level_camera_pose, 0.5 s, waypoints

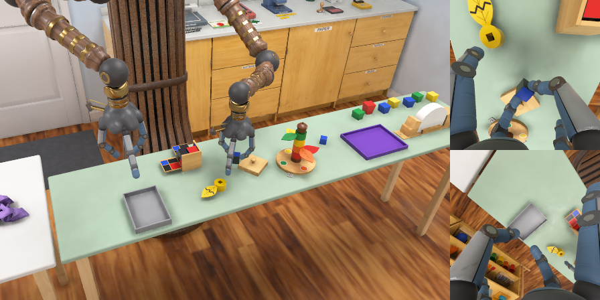R -291 814 1038, 0 100 0, 91 0 41, 38, tips 0 -29 178, 143 0 160, 0 29 179, -146 0 158. L 88 1002 1280, 1 100 -1, -96 2 29, 26, tips 0 22 178, 116 0 176, 0 -23 178, -129 0 171. Base. Camera 1080, 3 61 79, 100 -4 0
R427703509500600500591500541038t500500500i500500500m500500500r500500500 L522750570501600499404502529026t500500500i500500500m500500500r500500500 B500500500

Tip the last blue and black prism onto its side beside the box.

R427703509500600500591500541039i504500496m500499500 L504755580501600500419501558011t500494497m500510495
